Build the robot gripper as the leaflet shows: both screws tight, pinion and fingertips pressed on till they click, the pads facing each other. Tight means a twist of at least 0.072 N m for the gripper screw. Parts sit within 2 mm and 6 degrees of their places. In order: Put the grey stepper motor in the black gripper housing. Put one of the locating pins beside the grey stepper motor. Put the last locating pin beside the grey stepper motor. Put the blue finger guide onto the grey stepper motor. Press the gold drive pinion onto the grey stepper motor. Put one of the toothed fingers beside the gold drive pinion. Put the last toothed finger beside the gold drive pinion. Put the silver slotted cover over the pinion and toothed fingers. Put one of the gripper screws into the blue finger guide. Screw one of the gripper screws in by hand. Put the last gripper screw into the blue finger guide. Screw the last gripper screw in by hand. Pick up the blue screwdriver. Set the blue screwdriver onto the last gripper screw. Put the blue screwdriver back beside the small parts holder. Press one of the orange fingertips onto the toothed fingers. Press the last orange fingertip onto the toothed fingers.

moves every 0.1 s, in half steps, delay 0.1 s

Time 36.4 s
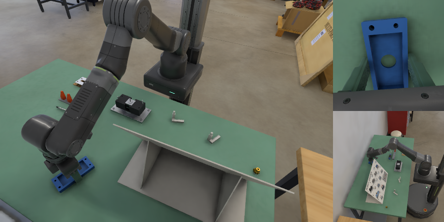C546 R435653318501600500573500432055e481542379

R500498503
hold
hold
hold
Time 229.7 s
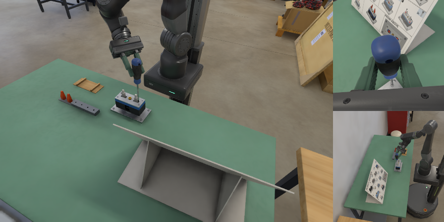C546 R484594387543562434417500445032e512487457

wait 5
R500500500
hold
hold
R502500501
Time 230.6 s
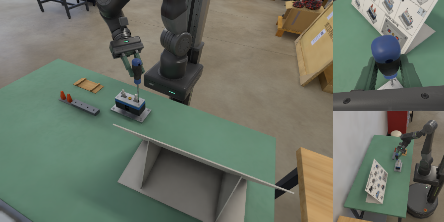C546 R484594387543562434416500445032e512487457

R500504500498500499500
R500506500497500498500
R500508500497500498500
R502508501
R503508500
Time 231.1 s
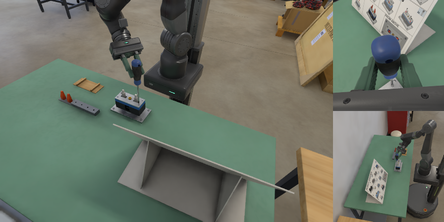C546 R484596387544560433416500445032e509487455

R503506500
R500504500
R500504500
hold
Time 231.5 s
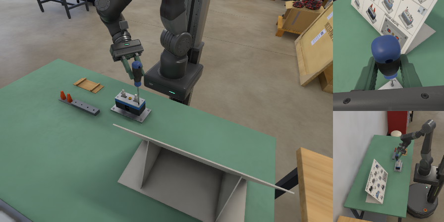C546 R484597387544560433416500445032e509487455

hold
R503504500500502500500
R503504500500508500500
R501504498500516500500
